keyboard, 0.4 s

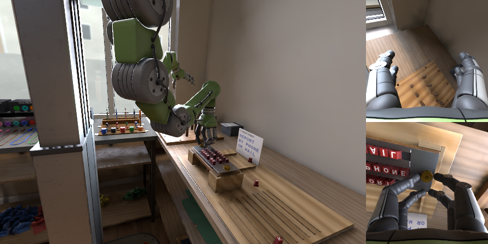R 127 323 774, 0 100 0, -55 0 83, 27, tips 18 -22 147, 18 22 147, -18 10 143, -18 -10 143. L 7 74 1281, 36 62 70, 93 -26 -25, 126, tips 18 74 147, 18 -74 147, -18 -74 147, -18 74 147. Base. Camera 425, 1 27 96, 100 -5 0

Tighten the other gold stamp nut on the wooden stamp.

R> a12 w7 q48 middle 0 8 3 ring 0 -8 3
